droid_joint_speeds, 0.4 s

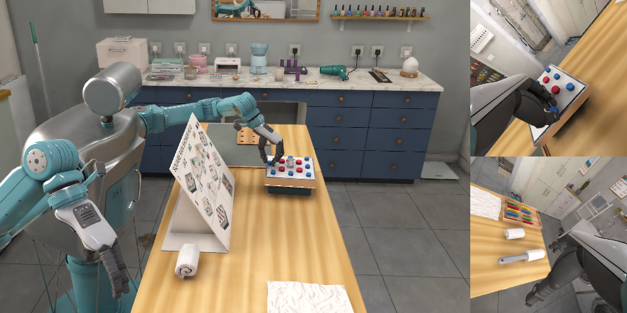R joints 145 84 -82 95 -106 105 -148, 465 -553 1073, 0 0 -100, 87 -50 0, 96, tips 15 -12 123, 21 106 124, 4 106 125. L joints 101 53 -64 105 63 -87 48, 620 264 926, 0 0 -100, -100 -1 0, 12, tips 15 -32 125, 24 -59 126, 6 -59 126. Torso joints 135. Base. Camera 836 -1047 1588, -23 87 -44, 97 26 1

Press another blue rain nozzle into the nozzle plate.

[0.00, 0.00, 0.00, 0.00, 0.00, 0.00, 0.00, 0.00, 0.000, 0.000, 0.000, 0.000, 0.000, 0.000, 0.000, 0.000, 0.000, 0.02, -0.01, 0.01, -0.01, 0.01, -0.02, -0.01, 1.00, 0.002, -0.022, -0.005, -0.002, -0.001, -0.002, -0.002, 0.010, -0.006, 0.000, 0.000, 0.000, 0.000]
